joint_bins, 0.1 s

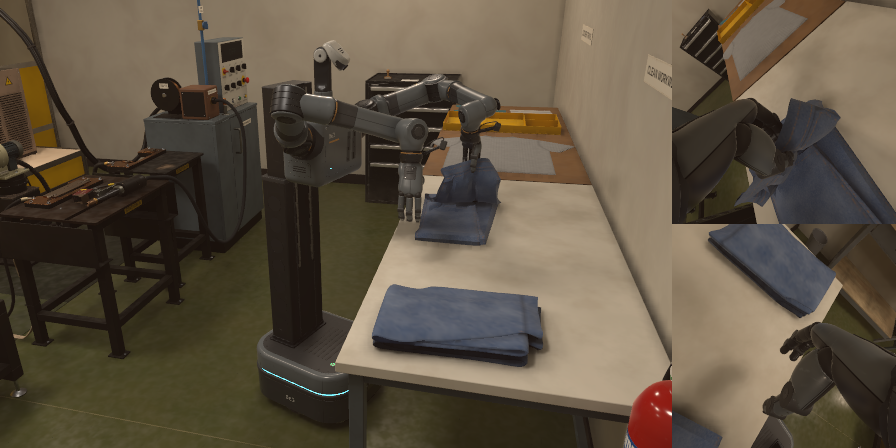R joints 123 77 -115 120 105 -78 125, 523 -207 1005, -15 39 -91, 33 -85 -42, 73, tips 17 2 123, 28 91 125, 6 91 125, -17 91 121. L joints 96 74 -88 95 -88 109 -34, 512 258 1001, 6 -16 -99, 32 -93 17, 9, tips 17 -36 122, 25 -62 123, 6 -63 124, -14 -60 122. Torso joints 592. Base. Camera 1234 -1625 1590, -53 76 -37, 82 57 -2

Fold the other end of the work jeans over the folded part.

128 128 128 128 128 128 128 192 128 128 128 128 128 128 128 128 128 128 128 128 129 120 125 125 129 125 132 0 128 128 128 128 128 128 128 128 128 128 128 128 129 128 128 128
